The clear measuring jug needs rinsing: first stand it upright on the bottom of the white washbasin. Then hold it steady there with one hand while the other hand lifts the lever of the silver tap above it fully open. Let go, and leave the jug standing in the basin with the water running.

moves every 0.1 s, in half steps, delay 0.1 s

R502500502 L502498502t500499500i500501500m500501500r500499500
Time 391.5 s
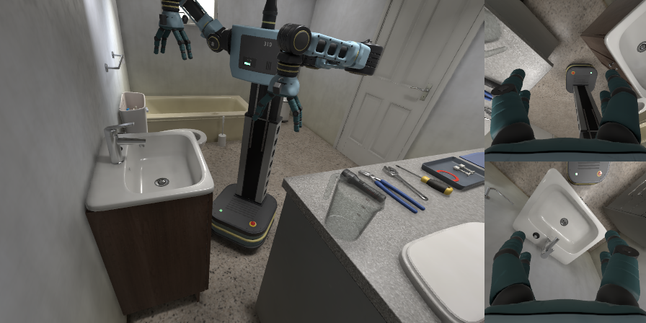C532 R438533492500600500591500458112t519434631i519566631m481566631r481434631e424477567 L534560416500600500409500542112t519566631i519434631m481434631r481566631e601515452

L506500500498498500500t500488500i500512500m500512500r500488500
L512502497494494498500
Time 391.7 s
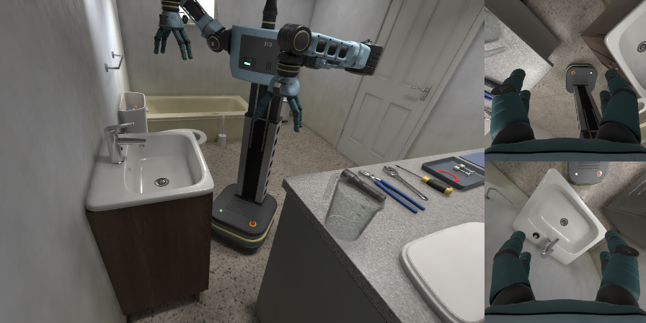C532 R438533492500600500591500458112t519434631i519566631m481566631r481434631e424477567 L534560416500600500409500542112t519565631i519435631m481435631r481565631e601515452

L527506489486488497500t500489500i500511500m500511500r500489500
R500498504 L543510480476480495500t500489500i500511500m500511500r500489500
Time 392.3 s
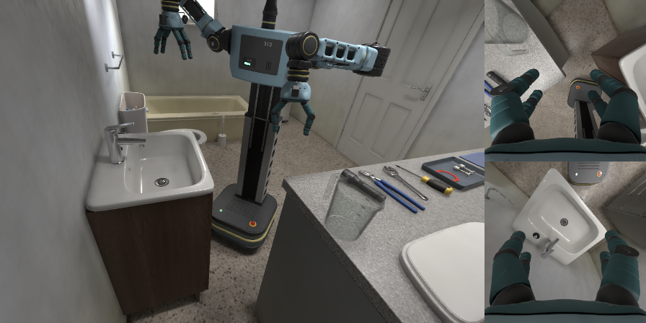C532 R438533492500600500591500458112t519434631i519566631m481566631r481434631e424477568 L546564409506597478403511522070t519542631i519456631m481456631r481544631e610516455

L584524457452462499500t500496500i500504500m500504500r500496500
L584524457450462501500t500499500i500500499m500500499r500500499
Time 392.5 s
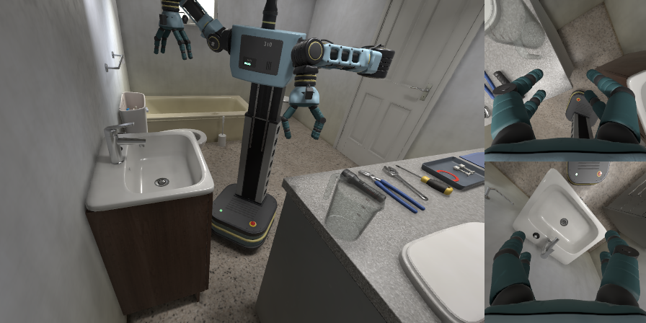C532 R438533492500600500591500458112t519434631i519566631m481566631r481434631e424477568 L554566405510593465401514508061t519539631i519461632m481461632r481538632e615517458

L584524457450464503500t500493499i500508499m500508499r500493499
L584524457448466507500t500499500i500501500m500501500r500499500
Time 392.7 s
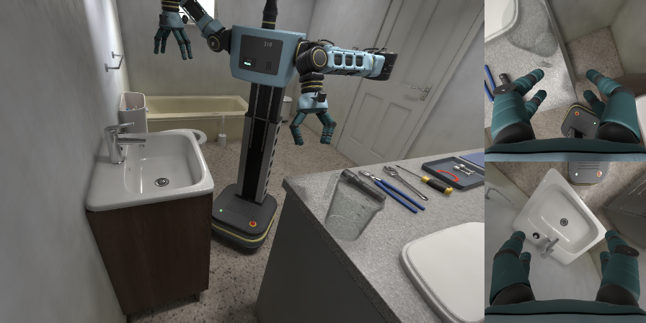C532 R438533492500600500591500458112t519434631i519566631m481566631r481434631e424477567 L561568400515587453401514495060t519537631i519461631m481461631r481538631e620519460

L580522460450470509500t500494499i500510499m500510499r500490499
L572520466454474508500t500502500i500499500m500499500r500501500
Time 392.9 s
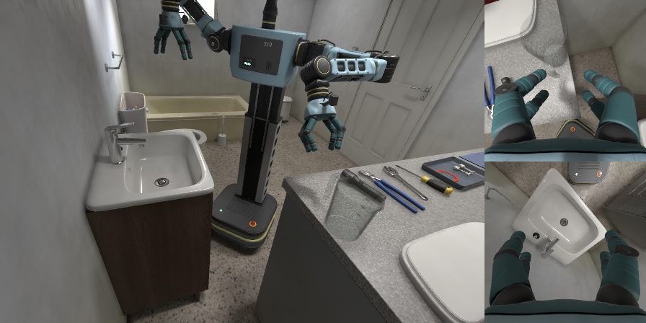C532 R438533492500600500591500458112t519434631i519566631m481566631r481434631e424477567 L569570396518579442402510482054t519535631i519465631m481465631r481535631e625521464

L557516473464480506500
L539510482474486505500
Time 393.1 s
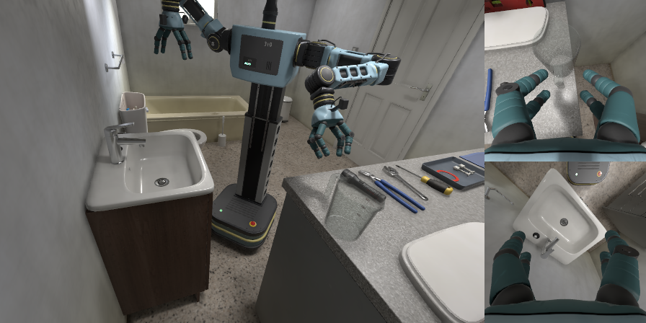C532 R438533492500600500591500458112t519434631i519566631m481566631r481434631e424477567 L575572393521572433404504474051t519534631i519467631m481467631r481533631e629523467

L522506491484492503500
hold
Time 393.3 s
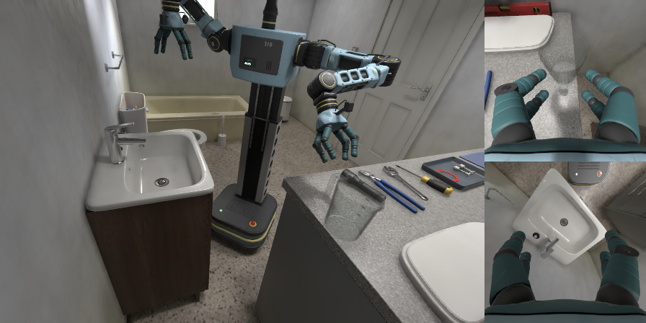C532 R438533492500600500591500458112t519434631i519566631m481566631r481434631e424477567 L578572391523567429405500470055t519536631i519465631m481465631r481535631e630524469

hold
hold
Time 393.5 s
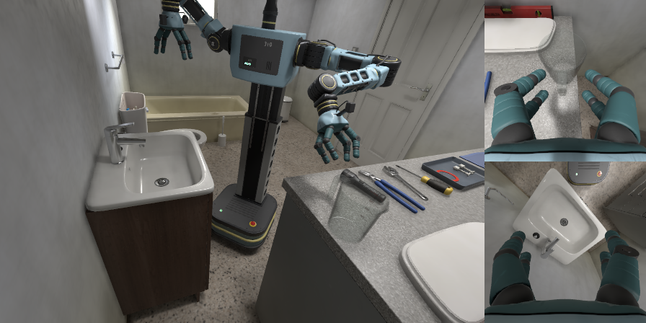C532 R438533492500600500591500458112t519434631i519566631m481566631r481434631e424477567 L579573390523565428405500469055t519536631i519464631m481464631r481536631e631524469

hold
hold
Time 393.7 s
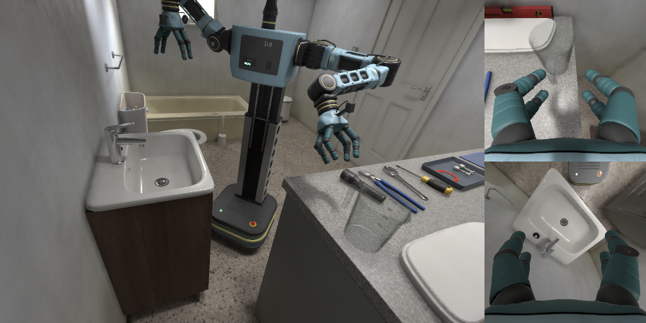C532 R438533492500600500591500458112t519434631i519566631m481566631r481434631e424477567 L579573390523565428405500469055t519536631i519464631m481464631r481536631e631525469

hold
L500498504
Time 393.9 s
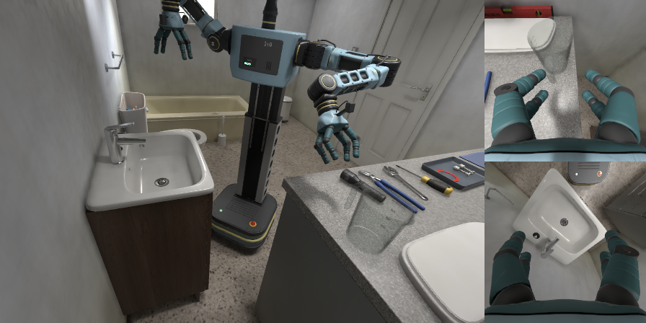C532 R438533492500600500591500458112t519434631i519566631m481566631r481434631e424477567 L579573390523565428405500469055t519536631i519464631m481464631r481536631e631525469

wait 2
L502498502t500499500i500501500m500501500r500499500
L510498495t500495500i500505500m500505500r500495500
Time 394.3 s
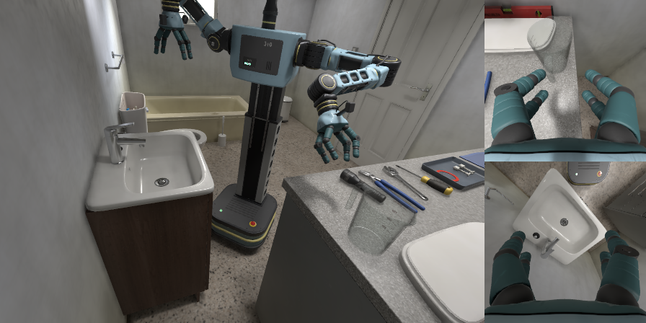C532 R438533492500600500591500458112t519434631i519566631m481566631r481434631e424477567 L579573391523565428405500469055t519536631i519464631m481464631r481536631e631525469

L521498489
L539500474t500495500i500505500m500505500r500495500
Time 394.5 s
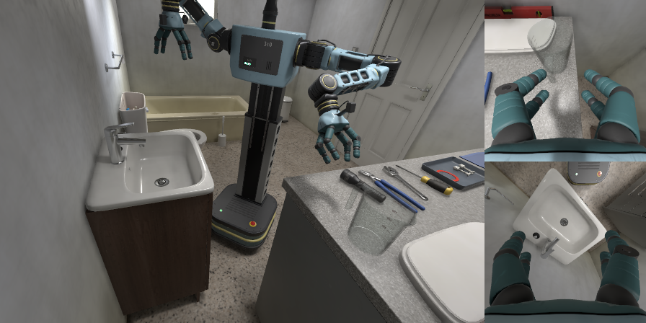C532 R438533492500600500591500458112t519434631i519566631m481566631r481434631e424477567 L580573390523565428405500469051t519533631i519466631m481466631r481534631e631525470

L556502463500502500500t500496500i500505500m500505500r500495500
L562510459t500494499i500509499m500509499r500491499
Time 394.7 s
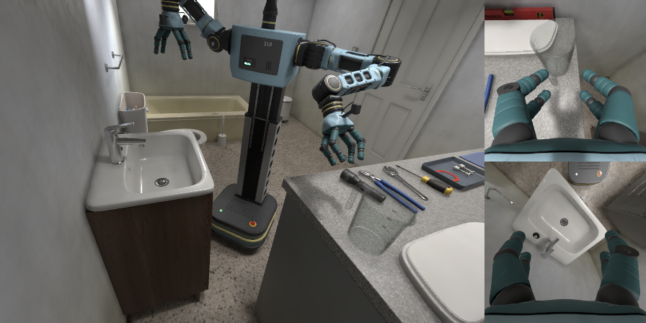C532 R438533492500600500591500458112t519434631i519566631m481566631r481434631e424477567 L583573387523566428405500469045t519531631i519469631m481469631r481531631e632525470

L558520463t500498500i500502500m500502500r500498500
L541536472500502500500t500494499i500509498m500509498r500491498
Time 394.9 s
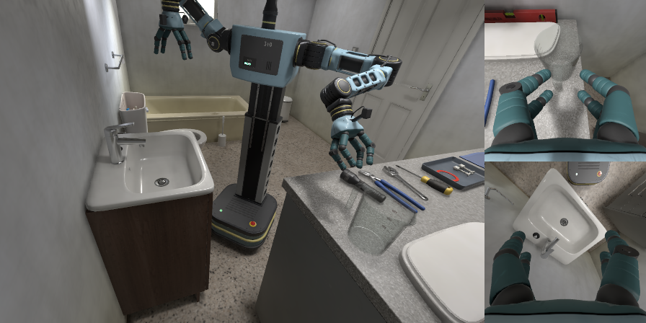C532 R438533492500600500591500458112t519434631i519566631m481566631r481434631e424477567 L589574383523566428405500470038t519527631i519473631m481473631r481527631e634525472

L523550481t500501500i500498500m500498500r500502500
L509558487
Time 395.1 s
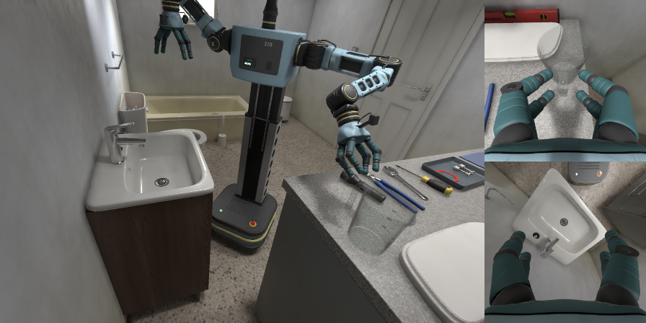C532 R438533492500600500591500458112t519434631i519566631m481566631r481434631e424477567 L593578381522566428405500470033t519525630i519476630m481476630r481524630e634525473

L504558492t500503501r500504501e487504485
L502546496
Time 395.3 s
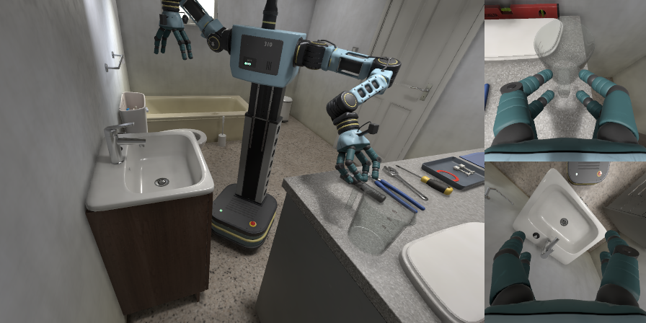C532 R438533492500600500591500458112t519434631i519566631m481566631r481434631e424477567 L593583379522566428404500470037t519527630i519474630m481474630r481527630e633526472

L502532498
hold
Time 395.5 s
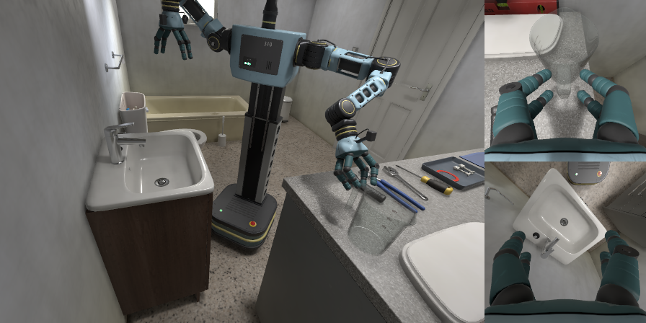C532 R438533492500600500591500458112t519434631i519566631m481566631r481434631e424477567 L593587379522566428404500471039t519528631i519473631m481473631r481528631e632526471

hold
hold
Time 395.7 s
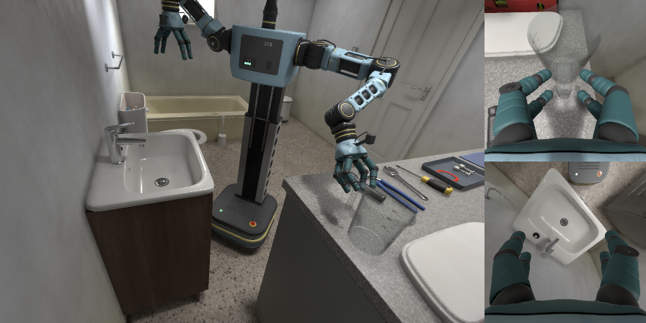C532 R438533492500600500591500458112t519434631i519566631m481566631r481434631e424477567 L593589378522566428404500470040t519528631i519472631m481472631r481528631e632527470

hold
Lt500495500i500504501m500504501r500495500
L500500502
Lt500495500i500504500m500504500
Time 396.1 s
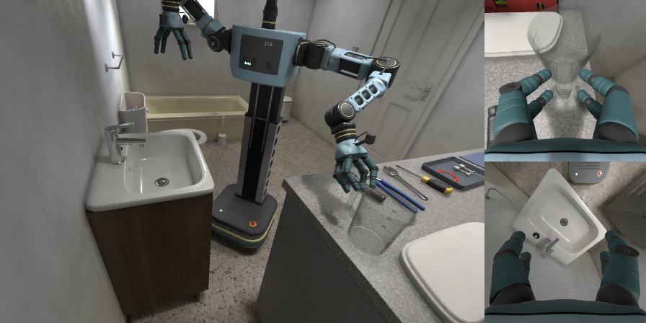C532 R438533492500600500591500458112t519434631i519566631m481566631r481434631e424477567 L593589378522566428404500471038t519527631i519473631m481473631r481527631e632527470

Lt500495500i500505500m500505500r500495500
Lt500495500i500506500m500506500r500495500
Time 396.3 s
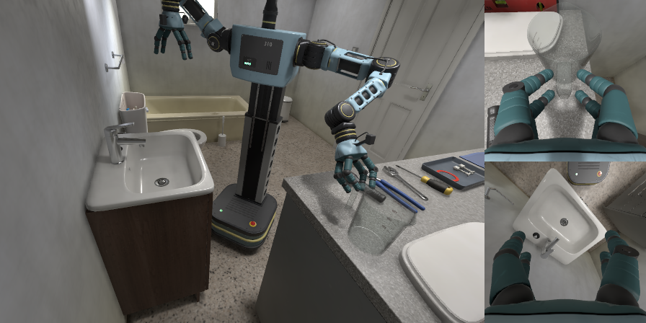C532 R438533492500600500591500458112t519434631i519566631m481566631r481434631e424477567 L594589378522566428404500471032t519524631i519476631m481476631r481524631e632527470

Lt500494500
Lt500494500i500505500m500505500r500495500
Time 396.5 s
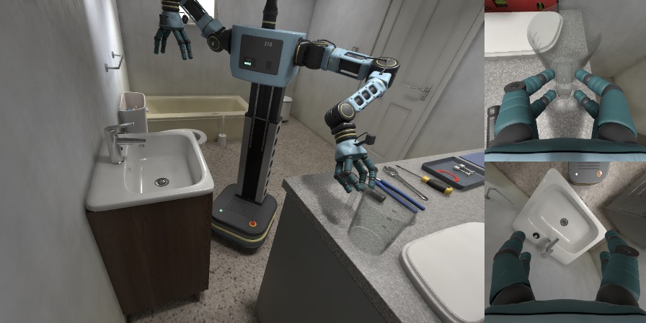C532 R438533492500600500591500458112t519434631i519566631m481566631r481434631e424477567 L594589378522566428404500471026t519520631i519479631m481479631r481521631e632527470

Lt500495500i500505500m500505500r500496500
Lt500499500i500501500m500503500r500496500
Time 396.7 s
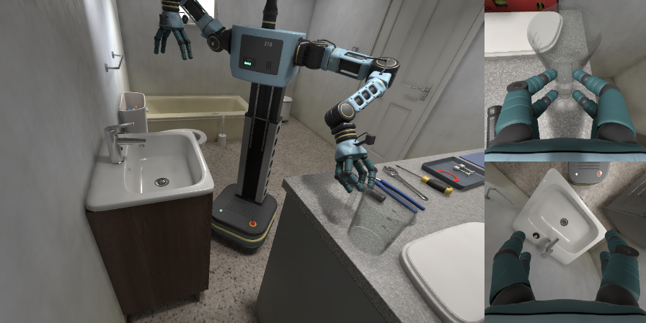C532 R438533492500600500591500458112t519434631i519566631m481566631r481434631e424477567 L594589378522566428404500471020t519517631i519481631m481481631r481519631e632527470

Lt500497499i500503499r500499500
Lt500491497i500512496m500511496r500490497
Lt500486494i500521491m500520491r500482492
Lt500482492i500525488m500525488r500476489
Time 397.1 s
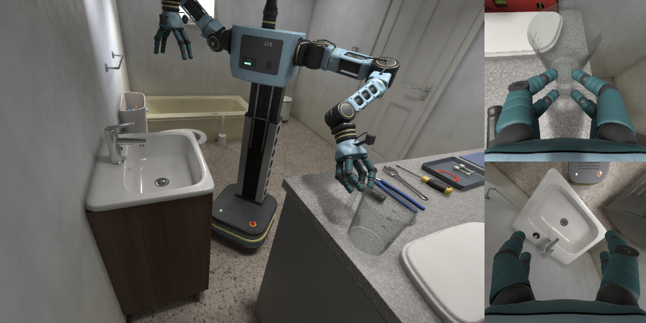C532 R438533492500600500591500458112t519434631i519566631m481566631r481434631e424477567 L593589378522566428404500471017t519516631i519482631m481483631r481516631e632527470

hold
Lt500484493r500478490
L502498504
